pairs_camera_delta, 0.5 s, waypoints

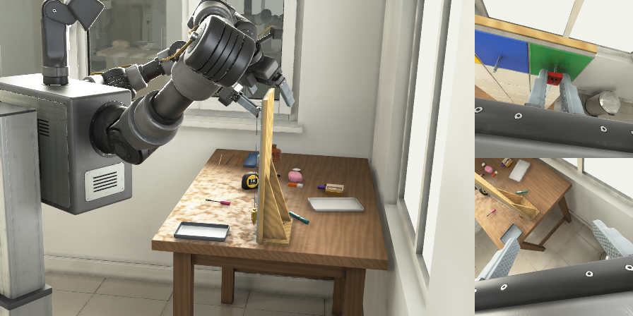R 79 -153 1550, 39 57 72, 71 31 -63, 110. L 57 -149 2014, 79 61 5, -14 26 -96, 20. Camera 815, 3 -96 -26

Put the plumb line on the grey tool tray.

R: position x=-1 y=+0 z=+0 | L: position x=-103 y=-16 z=+49 rotation rx=+0.2 ry=-0.6 rz=-0.3 grip=-20
